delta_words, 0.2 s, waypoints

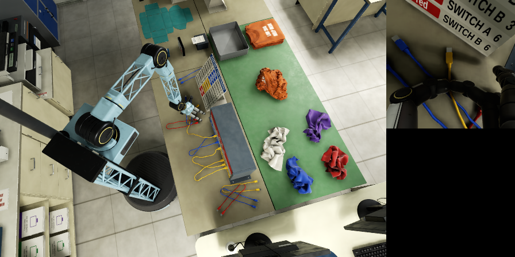R -77 1647 817, 41 88 25, 71 -13 -69, 0, tips 0 -12 159, 30 94 176, 0 7 162, -30 105 171. Camera 1659, -5 93 37, 100 5 0

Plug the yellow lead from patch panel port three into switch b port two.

R down 2 near 1 tipaway 1 tipleft 1 open 1t500508493i500512494m500486488r500503498
